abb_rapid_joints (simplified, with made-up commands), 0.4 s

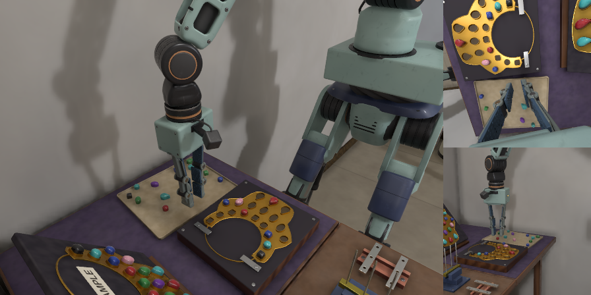R joints 9 53 -10 94 14 35 -124, 537 -145 69, -1 0 -100, 99 14 -1, 24. Torso joints 352. Base. Camera 843 246 494, -60 -59 -54, -69 72 -3
MoveAbsJ [8.6,52.8,-10.0,93.7,13.7,35.2,-124.1], v10, fine, tool0;
g_MoveTo 23.7;
Set_torso [351.9];
Set_base [0.0,0.0,0.0];

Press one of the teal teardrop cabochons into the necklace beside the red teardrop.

MoveAbsJ [21.5,58.5,-3.5,83.7,4.9,38.0,-153.0], v300, fine, tool0;
Set_torso [351.0];
Set_base [-0.1,0.2,0.0];
